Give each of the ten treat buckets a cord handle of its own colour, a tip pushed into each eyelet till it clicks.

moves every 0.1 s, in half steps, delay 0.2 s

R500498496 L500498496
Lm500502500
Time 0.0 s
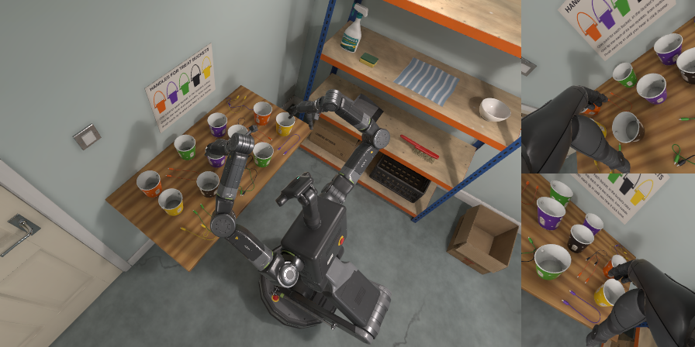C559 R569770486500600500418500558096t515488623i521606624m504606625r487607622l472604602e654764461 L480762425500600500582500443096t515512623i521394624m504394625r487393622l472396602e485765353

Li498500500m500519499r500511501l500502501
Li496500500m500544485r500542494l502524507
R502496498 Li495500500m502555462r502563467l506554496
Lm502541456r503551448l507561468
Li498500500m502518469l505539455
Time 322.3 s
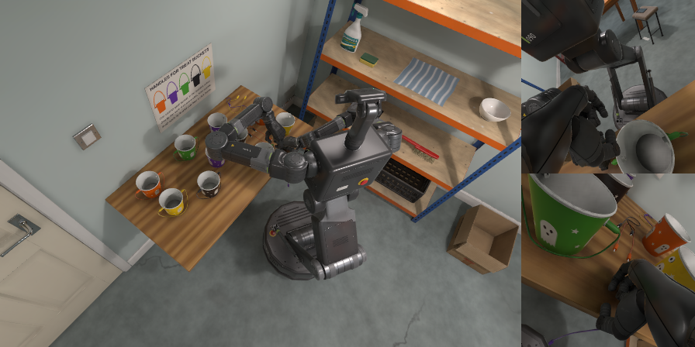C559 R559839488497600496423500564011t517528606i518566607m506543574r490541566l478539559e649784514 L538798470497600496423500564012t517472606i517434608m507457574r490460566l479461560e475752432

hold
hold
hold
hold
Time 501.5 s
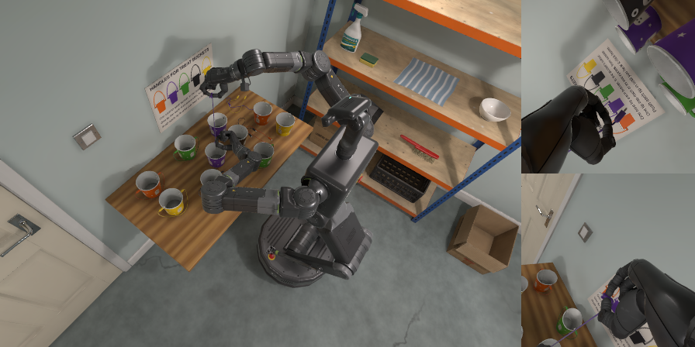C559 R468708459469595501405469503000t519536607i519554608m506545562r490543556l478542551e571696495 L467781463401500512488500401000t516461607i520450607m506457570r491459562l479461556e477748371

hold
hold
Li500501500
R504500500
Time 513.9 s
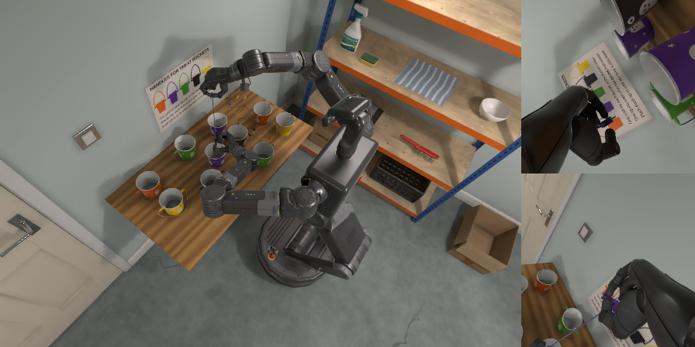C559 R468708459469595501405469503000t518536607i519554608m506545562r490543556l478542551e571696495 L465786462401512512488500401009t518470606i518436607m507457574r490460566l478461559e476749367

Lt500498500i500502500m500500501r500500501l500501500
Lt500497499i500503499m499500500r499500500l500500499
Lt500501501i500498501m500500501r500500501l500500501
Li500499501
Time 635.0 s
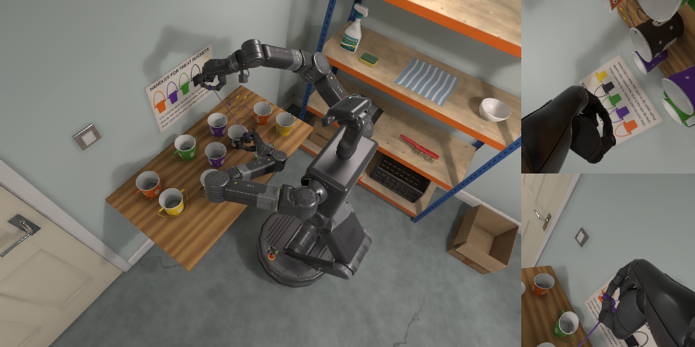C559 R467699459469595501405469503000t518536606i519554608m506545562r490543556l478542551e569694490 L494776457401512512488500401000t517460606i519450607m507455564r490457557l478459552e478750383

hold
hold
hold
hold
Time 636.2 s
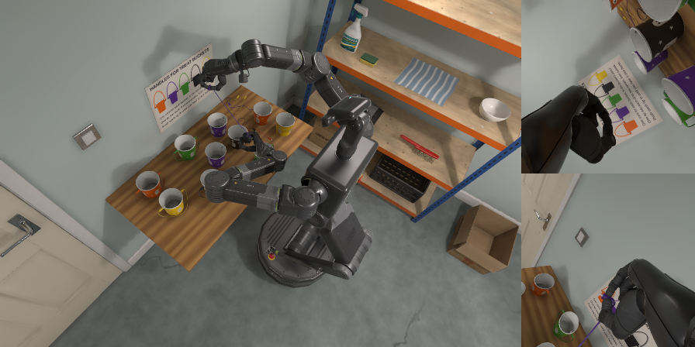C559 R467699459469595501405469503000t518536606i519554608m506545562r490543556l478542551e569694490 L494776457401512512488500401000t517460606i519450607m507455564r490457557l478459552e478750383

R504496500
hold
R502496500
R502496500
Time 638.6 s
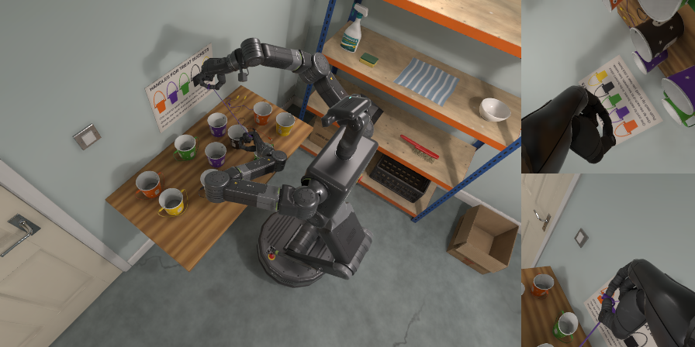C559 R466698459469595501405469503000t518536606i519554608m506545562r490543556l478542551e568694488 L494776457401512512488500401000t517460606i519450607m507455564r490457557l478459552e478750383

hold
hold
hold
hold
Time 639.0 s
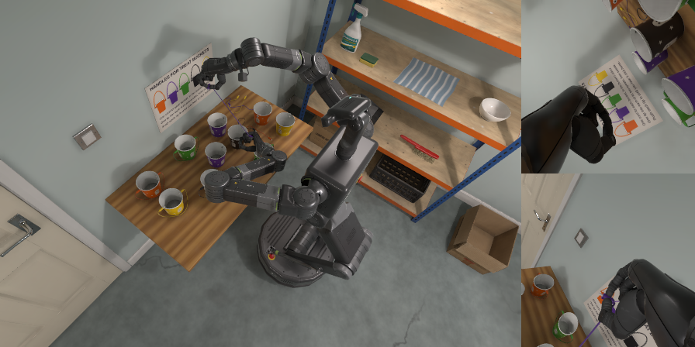C559 R466698459469595501405469503000t518536606i519554608m506545562r490543556l478542551e568694488 L494776457401512512488500401000t517460606i519450607m507455564r490457557l478459552e478750383

hold
hold
hold
hold
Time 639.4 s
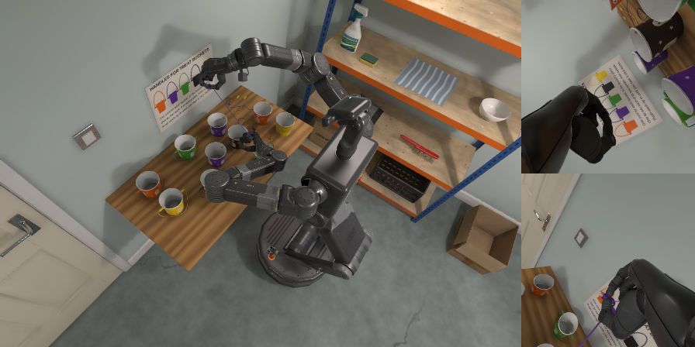C559 R466698459469595501405469503000t518536606i519554608m506545562r490543556l478542551e568694488 L494776457401512512488500401000t517460606i519450607m507455564r490457557l478459552e478750383

hold
hold
hold
hold
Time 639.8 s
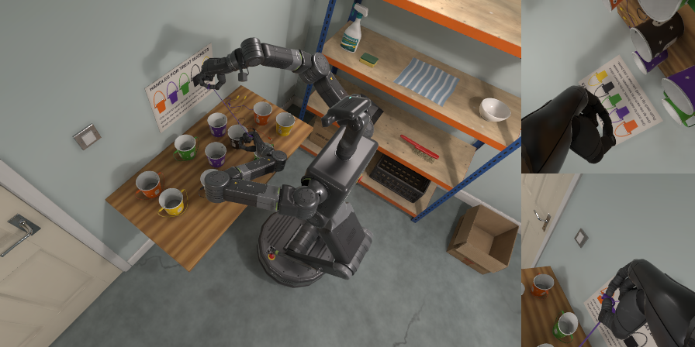C559 R466698459469595501405469503000t518536606i519554608m506545562r490543556l478542551e568694488 L494776457401512512488500401000t517460606i519450607m507455564r490457557l478459552e478750383

hold
hold
hold
hold
hold
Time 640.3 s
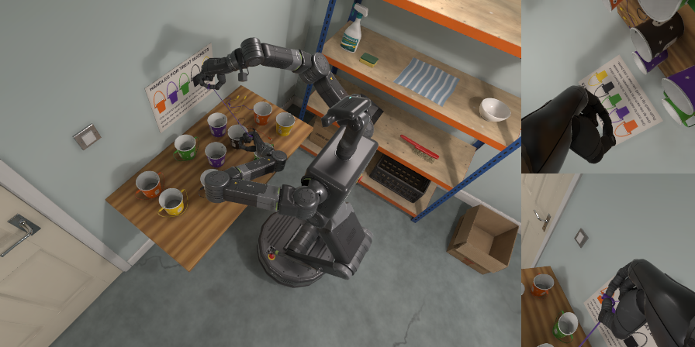C559 R466698459469595501405469503000t518536606i519554608m506545562r490543556l478542551e568694488 L494776457401512512488500401000t517460606i519450607m507455564r490457557l478459552e478750383

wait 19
Li503512491
Lt502492494i502506494m500500502r500501502l501500501
Lt501502499i499494499m500502504r500501504l500500503
Lt500511501i498485501m499501508r500502507l500501503
Li498485501m500500504r500501506l501502506
Lt500510502m500500502r500501505l501502504
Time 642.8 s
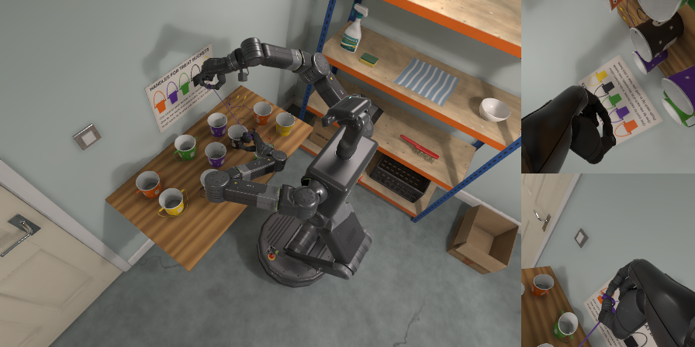C559 R466698459469595501405469503000t518536606i519554608m506545562r490543556l478542551e568694488 L494776457401512512488500401000t517460605i519447606m507456567r490459560l478459554e478750383

Lt500504500m500500502r500500502
Lm500500504r500500501l500500502
Ll500500501
hold
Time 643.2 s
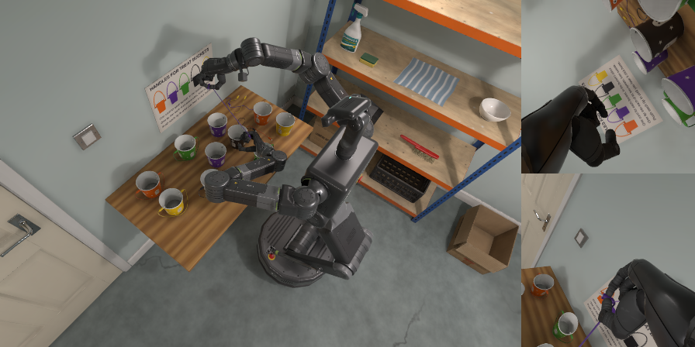C559 R466698459469595501405469503000t518536606i519554608m506545562r490543556l478542551e568694488 L494776457401512512488500401011t517471607i517434607m506456572r490460566l479461559e478750383

hold
hold
hold
hold
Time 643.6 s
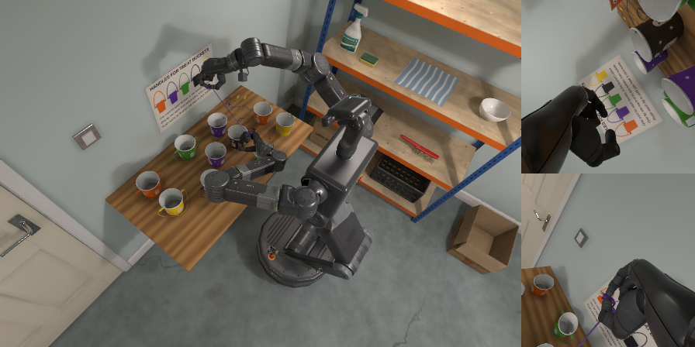C559 R466698459469595501405469503000t518536606i519554608m506545562r490543556l478542551e568694488 L494776457401512512488500401012t517471607i517434607m507456574r490460566l479461560e478750383

hold
hold
hold
hold
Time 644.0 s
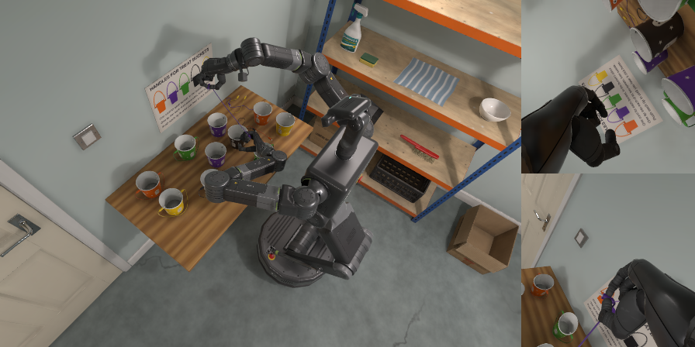C559 R466698459469595501405469503000t518536606i519554608m506545562r490543556l478542551e568694488 L494776457401512512488500401012t517471607i517434607m507456574r490460566l479461560e478750383

hold
R510498498 L502500500
R516498496500504500500e514488504 L502504498
R528496494500506500500 L500510496
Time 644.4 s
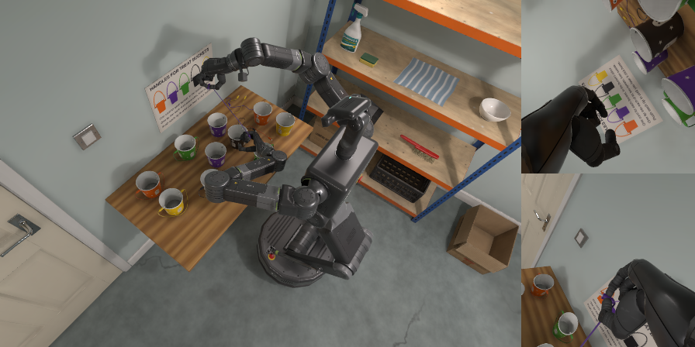C559 R467698459469595501405469503000t518536606i519554608m506545562r490543556l478542551e569694489 L494776457401512512488500401012t517471607i517434607m507456574r490460566l479461560e478750383

R540496489500508500500 L500514494
R550498485500510500500 L498520492
R554500485500512500500 L498524492
R558502485500512500500 L496524492e500506492
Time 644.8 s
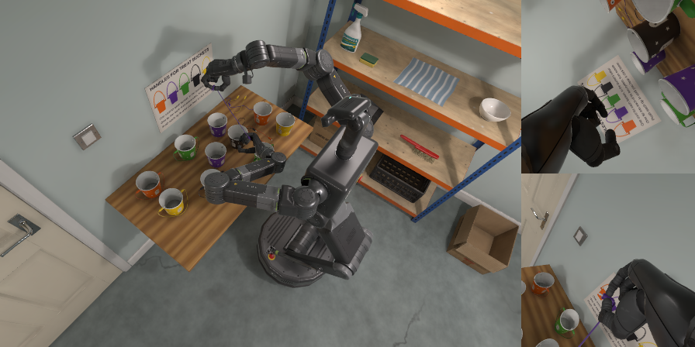C559 R473698457469595502405469508000t518536606i519554608m506545562r490543556l478542551e574691491 L494779456401512512488500401012t517471607i517434607m507456574r490460566l479461560e478751381

R558504483500512500500 L496524494
R558504485500512500500 L496522494
R558506485500510498500t500513493 L498524492
R556508485500510498500 L498522492
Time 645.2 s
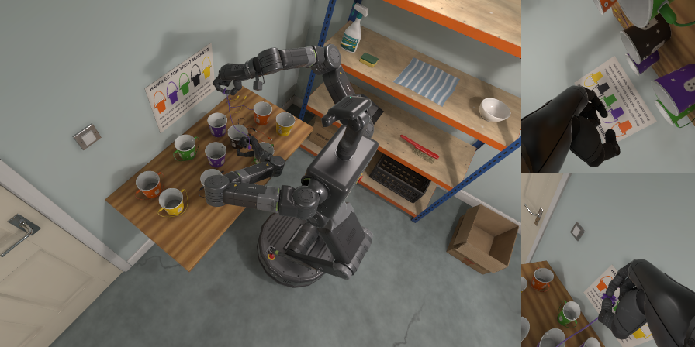C559 R482699454469595505406468515000t518536606i519554608m506545562r490543556l478542551e579688494 L493783454401512512488500401012t517471607i517434607m507456574r490460566l479461560e478753380

R556510483500510500500e534480503 L496522492
R556512483500510500500 L496522492
R552512485500510500500 L498522492
R544508487500508498500 L498518494
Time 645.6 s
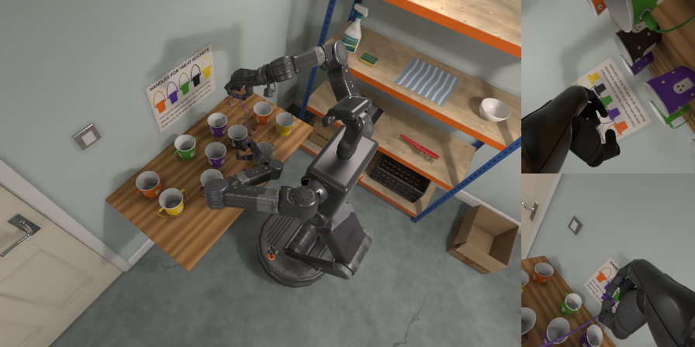C559 R494701451469595507408468523000t518536606i519554608m506545562r490543556l478542551e587683496 L491789453401512512488500401012t517471607i517434607m507456574r490460566l479461560e478756378

R534502491500508498500 L498518496
R522492496 L500516498
R514486498 L502516498
R506482498 L502516500e502504504
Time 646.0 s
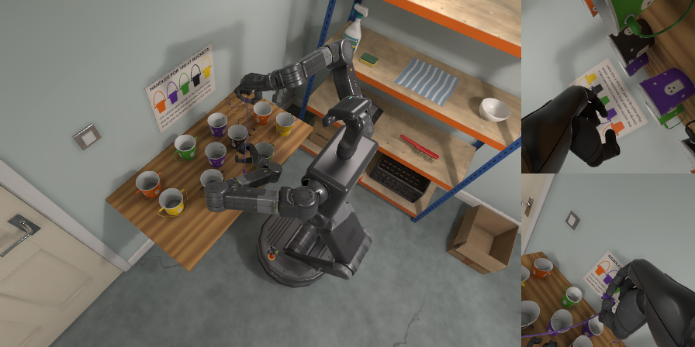C559 R501702449470595509409469527000t518536606i519554608m506545562r490543556l478542551e590682496 L491792452401512512488500401012t517471607i517434607m507456574r490460566l479461560e478758377

R504480500 L502514500
R502482500 L502512502
R502484500 L502510500
R502488500 L502508500
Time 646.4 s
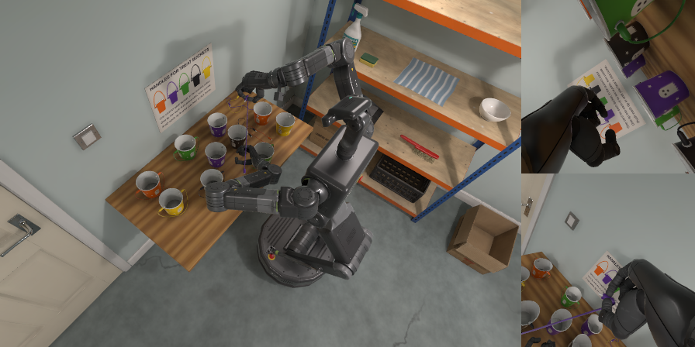C559 R502699449470595509409469527000t518536606i519554608m506545562r490543556l478542551e590680495 L491796452401512512488500401012t517471607i517434607m507456574r490460566l479461560e479759377

R504490500
hold
hold
R502498500
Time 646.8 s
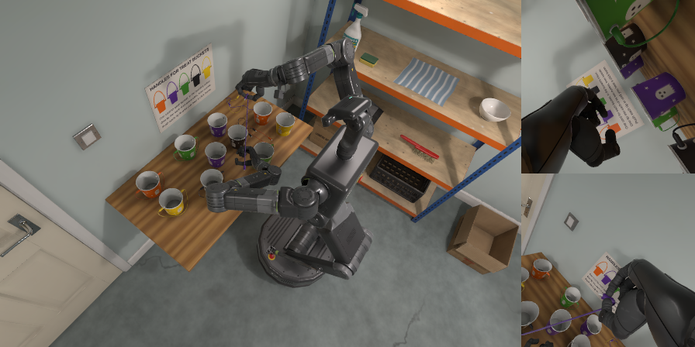C559 R502697449471595509409469527000t518536606i519554608m506545562r490543556l478542551e590680494 L491797452401512512488500401012t517471607i517434607m507456574r490460566l479461560e479760377

hold
hold
hold
hold
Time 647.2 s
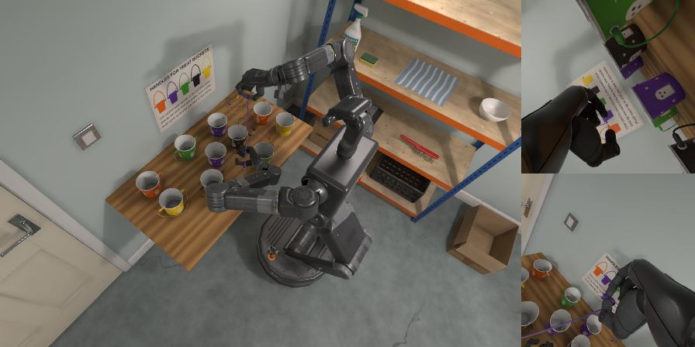C559 R501697449471595509409469527000t518536606i519554608m506545562r490543556l478542551e590680494 L491797452401512512488500401012t517471607i517434607m507456574r490460566l479461560e479760377

hold
hold
hold
hold
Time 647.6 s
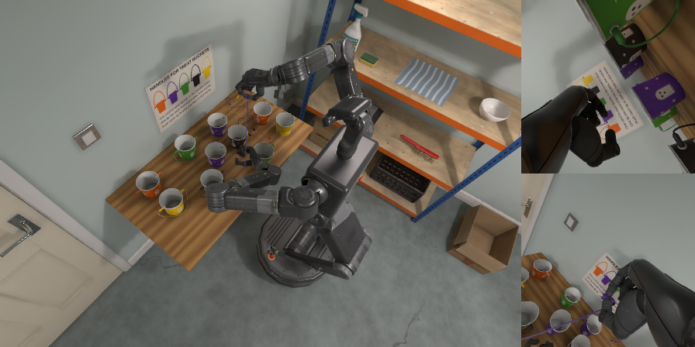C559 R501697449471595509409469527000t518536606i519554608m506545562r490543556l478542551e590680494 L491797452401512512488500401012t517471607i517434607m507456574r490460566l479461560e479760377

hold
hold
hold
hold
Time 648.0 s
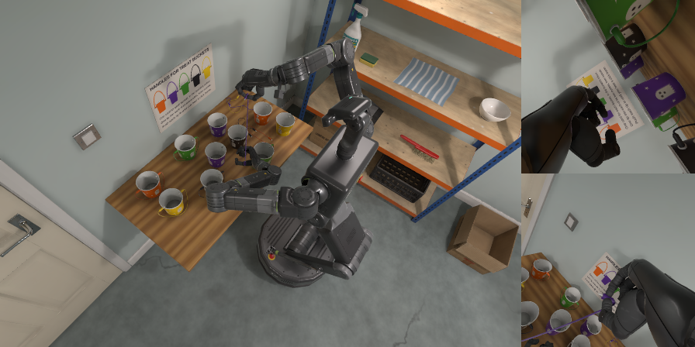C559 R501697449471595509409469527000t518536606i519554608m506545562r490543556l478542551e590680494 L491797452401512512488500401012t517471607i517434607m507456574r490460566l479461560e479760377

hold
hold
hold
hold
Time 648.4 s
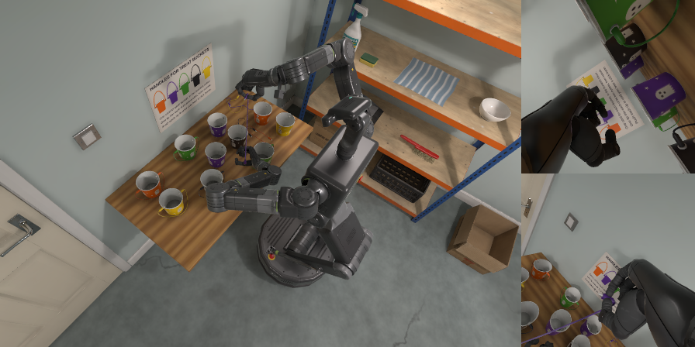C559 R501697449471595509409469527000t518536606i519554608m506545562r490543556l478542551e590680494 L491797452401512512488500401012t517471607i517434607m507456574r490460566l479461560e479760377

hold
hold
hold
hold
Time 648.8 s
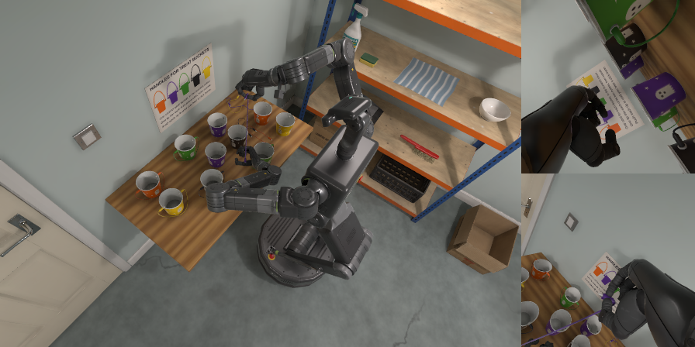C559 R501697449471595509409469527000t518536606i519554608m506545562r490543556l478542551e590680494 L491797452401512512488500401012t517471607i517434607m507456574r490460566l479461560e479760377

hold
hold
hold
hold
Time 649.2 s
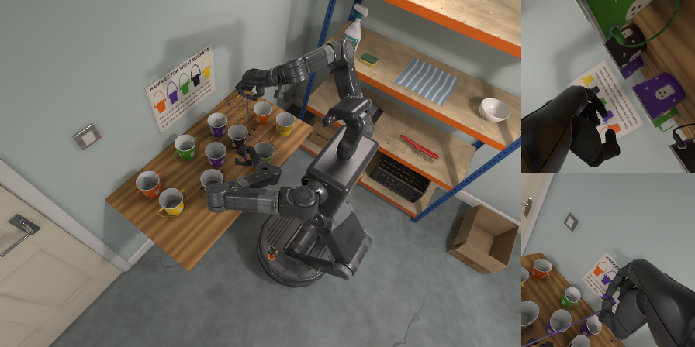C559 R501697449471595509409469527000t518536606i519554608m506545562r490543556l478542551e590680494 L491797452401512512488500401012t517471607i517434607m507456574r490460566l479461560e479760377

hold
hold
hold
hold
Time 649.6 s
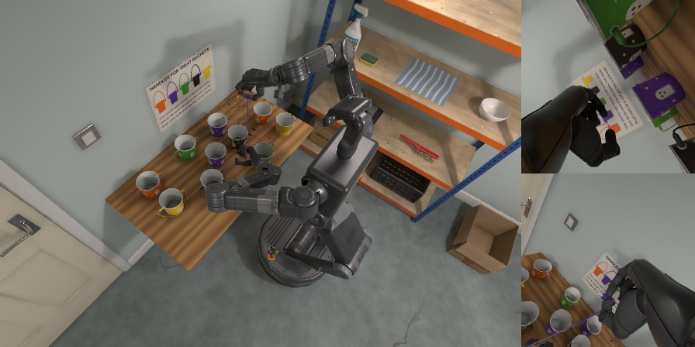C559 R501697449471595509409469527000t518536606i519554608m506545562r490543556l478542551e590680494 L491797452401512512488500401012t517471607i517434607m507456574r490460566l479461560e479760377

hold
hold
hold
hold
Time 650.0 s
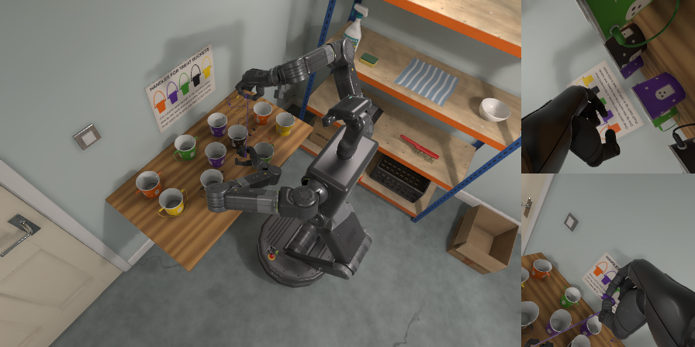C559 R501697449471595509409469527000t518536606i519554608m506545562r490543556l478542551e590680494 L491797452401512512488500401012t517471607i517434607m507456574r490460566l479461560e479760377

hold
hold
hold
hold
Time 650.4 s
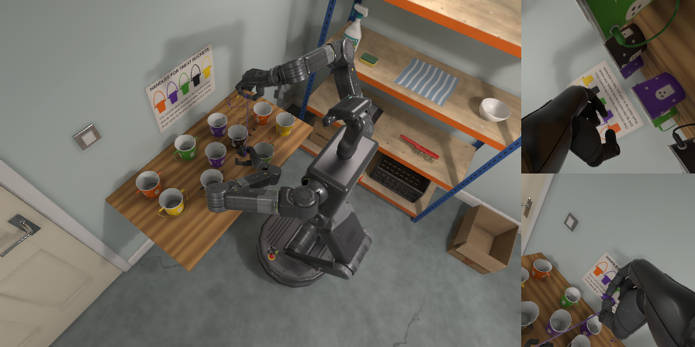C559 R501697449471595509409469527000t518536606i519554608m506545562r490543556l478542551e590680494 L491797452401512512488500401012t517471607i517434607m507456574r490460566l479461560e479760377

hold
hold
hold
hold
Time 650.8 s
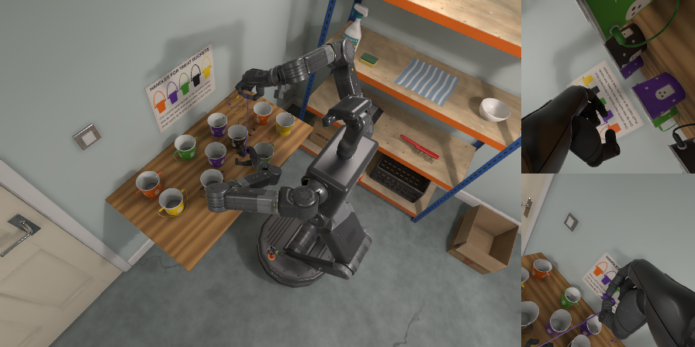C559 R501697449471595509409469527000t518536606i519554608m506545562r490543556l478542551e590680494 L491797452401512512488500401012t517471607i517434607m507456574r490460566l479461560e479760377

hold
hold
hold
hold
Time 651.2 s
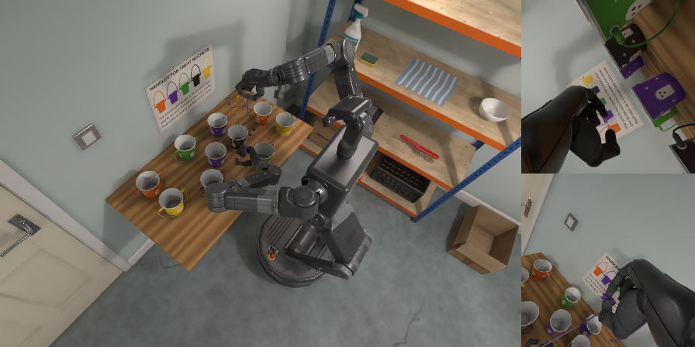C559 R501697449471595509409469527000t518536606i519554608m506545562r490543556l478542551e590680494 L491797452401512512488500401012t517471607i517434607m507456574r490460566l479461560e479760377

hold
hold
hold
hold
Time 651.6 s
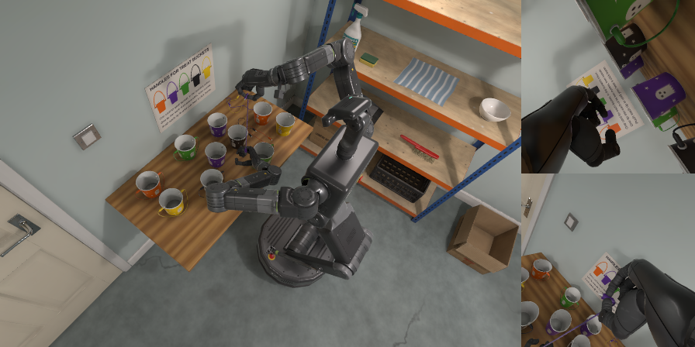C559 R501697449471595509409469527000t518536606i519554608m506545562r490543556l478542551e590680494 L491797452401512512488500401012t517471607i517434607m507456574r490460566l479461560e479760377

hold
hold
hold
hold
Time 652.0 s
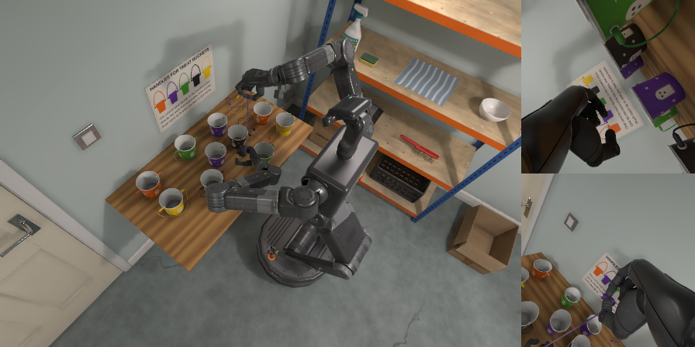C559 R501697449471595509409469527000t518536606i519554608m506545562r490543556l478542551e590680494 L491797452401512512488500401012t517471607i517434607m507456574r490460566l479461560e479760377

hold
hold
hold
hold
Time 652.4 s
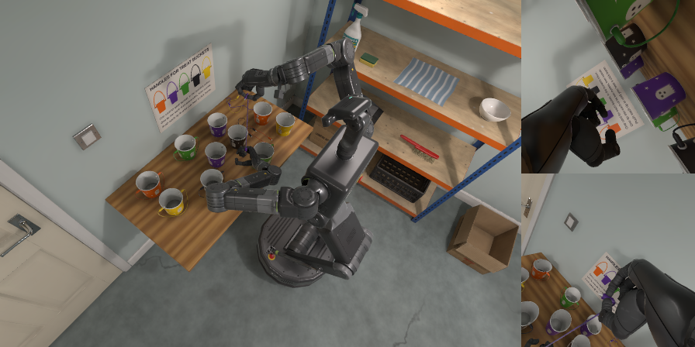C559 R501697449471595509409469527000t518536606i519554608m506545562r490543556l478542551e590680494 L491797452401512512488500401012t517471607i517434607m507456574r490460566l479461560e479760377

hold
hold
hold
hold
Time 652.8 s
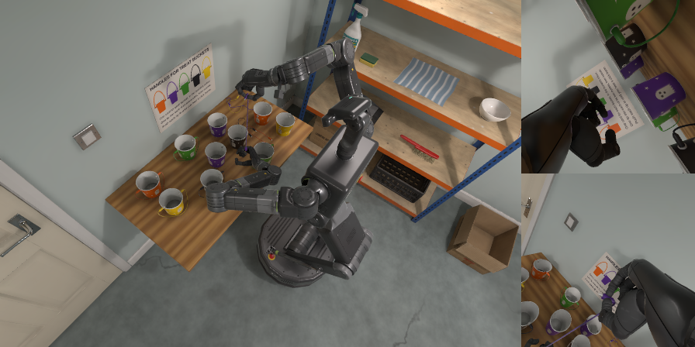C559 R501697449471595509409469527000t518536606i519554608m506545562r490543556l478542551e590680494 L491797452401512512488500401012t517471607i517434607m507456574r490460566l479461560e479760377

hold
hold
hold
hold
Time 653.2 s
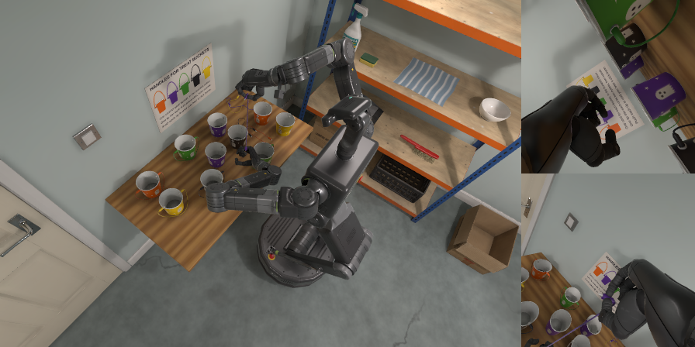C559 R501697449471595509409469527000t518536606i519554608m506545562r490543556l478542551e590680494 L491797452401512512488500401012t517471607i517434607m507456574r490460566l479461560e479760377

hold
hold
hold
hold
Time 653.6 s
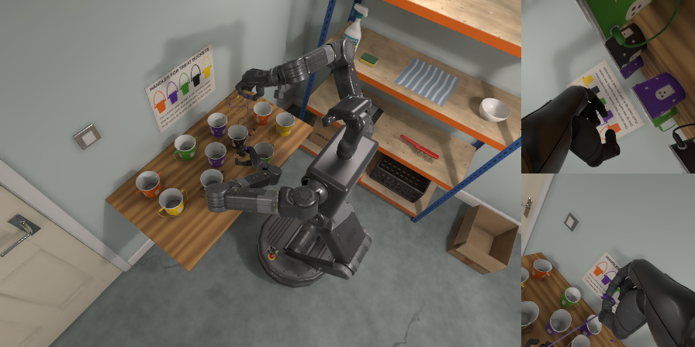C559 R501697449471595509409469527000t518536606i519554608m506545562r490543556l478542551e590680494 L491797452401512512488500401012t517471607i517434607m507456574r490460566l479461560e479760377

hold
hold
hold
hold
hold
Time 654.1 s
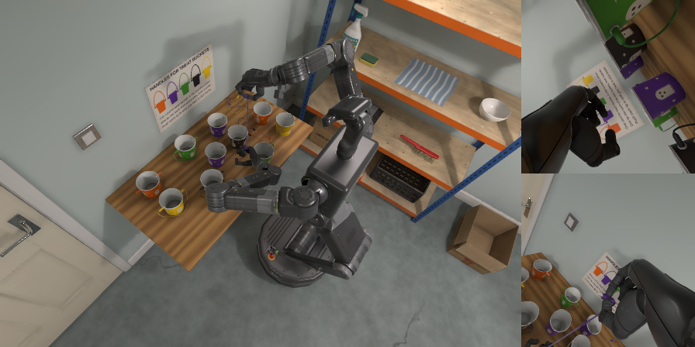C559 R501697449471595509409469527000t518536606i519554608m506545562r490543556l478542551e590680494 L491797452401512512488500401012t517471607i517434607m507456574r490460566l479461560e479760377

hold
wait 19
R502498500 L502500500
R496498498 L502506500
R488500496 L502512500
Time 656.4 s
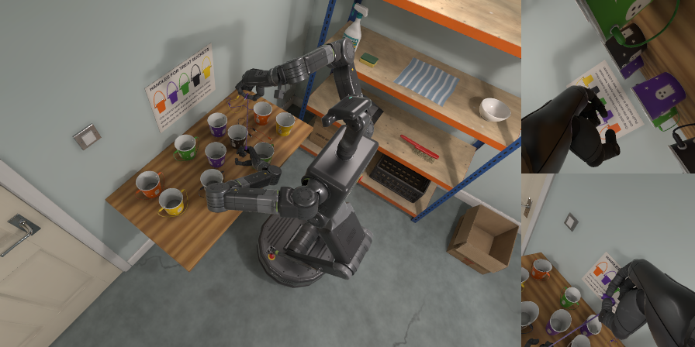C559 R501697449471595509409469527000t518536606i519554608m506545562r490543556l478542551e590680494 L491797452401512512488500401012t517471607i517434607m507456574r490460566l479461560e479760377

R468504493 L502516500
R446510487 L502514500e504520494
R422516481 L500512500e504522488
R406524480 Le504520486
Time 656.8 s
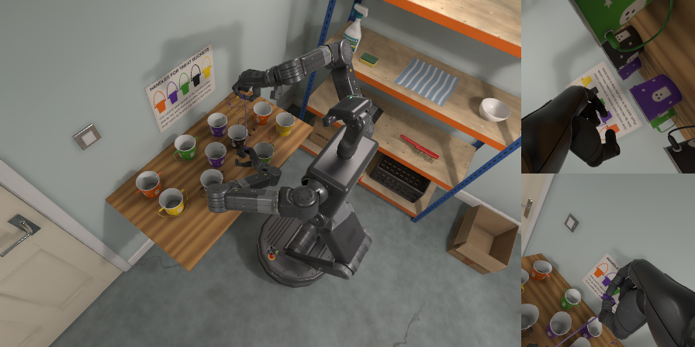C559 R495698447471595509409469527000t518536606i519554608m506545562r490543556l478542551e586681491 L491800452401512512488500401012t517471607i517434607m507456574r490460566l479461560e480763377

R400534482 L500502500
R404544488
R420548495
R438548501e462530477 L502496500
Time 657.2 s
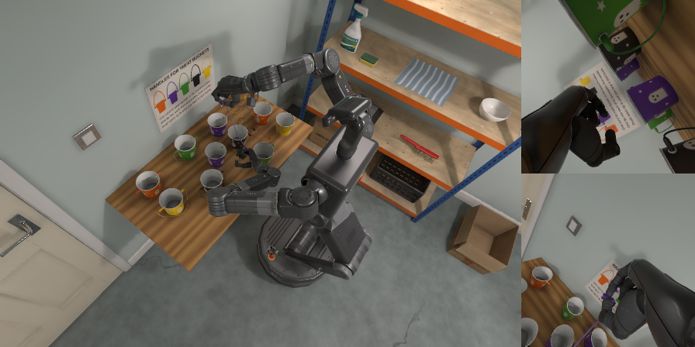C559 R478704444471595509409470527000t518536606i519554608m506545562r490543556l478542551e575684484 L490801452401512512488500401012t517471607i517434607m507456574r490460566l479461560e480765375

R460538505 L502496498500502500500
R478524502 L502496494
R492510500 L500498494500502500500
L500498494500502500500
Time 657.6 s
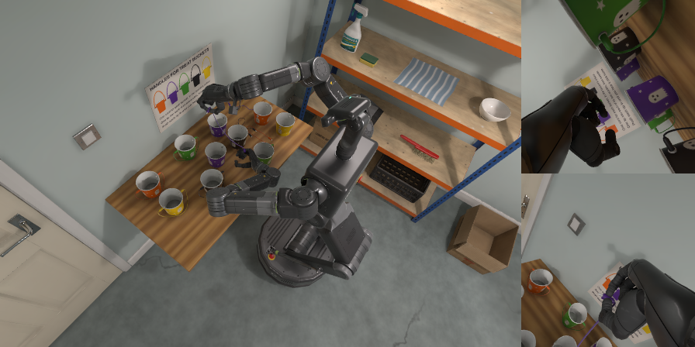C559 R466713444471595509409470527000t518536606i519554608m506545562r490543556l478542551e566691478 L490801451402512513487500401012t517471607i517434607m507456574r490460566l479461560e480765374

R502498502500500502500 L500498494
L500498492500502502500
L498498492500504502500
L498498494
